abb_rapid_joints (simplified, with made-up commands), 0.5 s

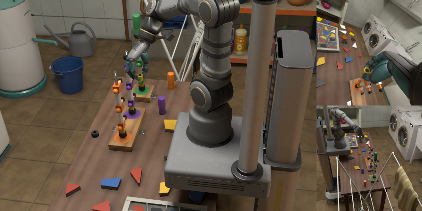R joints 41 -10 -6 127 37 74 -99, 302 -104 319, -10 10 -99, 75 67 -1, 12, tips 13 26 104, 20 51 105, 6 51 105. Torso joints 588. Base. Camera -20 1079 1069, 18 -79 -58, -98 -19 -4
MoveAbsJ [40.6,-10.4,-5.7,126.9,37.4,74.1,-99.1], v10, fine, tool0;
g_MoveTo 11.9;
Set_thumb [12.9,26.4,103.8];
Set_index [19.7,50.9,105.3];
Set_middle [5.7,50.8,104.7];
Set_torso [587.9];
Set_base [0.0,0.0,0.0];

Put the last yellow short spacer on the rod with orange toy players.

MoveAbsJ [36.0,9.8,-2.4,97.5,37.5,84.6,-94.4], v300, fine, tool0;
g_MoveTo 0.0;
Set_thumb [13.6,35.9,100.7];
Set_index [18.8,45.5,103.7];
Set_middle [5.5,46.3,102.7];
Set_base [0.0,-0.2,0.0];
